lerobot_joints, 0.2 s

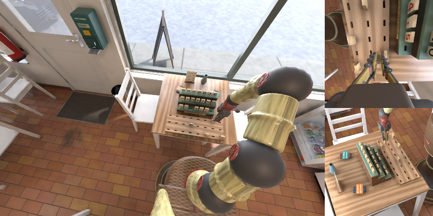R joints 18 24 36 94 0 28 -108, 532 -161 867, -1 0 -100, 100 0 -1, 11. Torso joints 282. Base. Camera 43 201 1757, 50 9 -86, 18 -98 0
{"j1.pos": 17.9, "j2.pos": 23.5, "j3.pos": 35.7, "j4.pos": 93.8, "j5.pos": 0.0, "j6.pos": 27.6, "j7.pos": -108.2, "grip.pos": 8, "t1.pos": 281.6, "forward.pos": 0.0, "left.pos": 0.0, "turn_left.pos": 0.0}

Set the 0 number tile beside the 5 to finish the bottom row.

{"j1.pos": 15.9, "j2.pos": 27.1, "j3.pos": 33.0, "j4.pos": 88.3, "j5.pos": 0.3, "j6.pos": 32.0, "j7.pos": -106.4, "grip.pos": 0, "t1.pos": 281.5, "forward.pos": -0.1, "left.pos": 0.0, "turn_left.pos": 0.0}
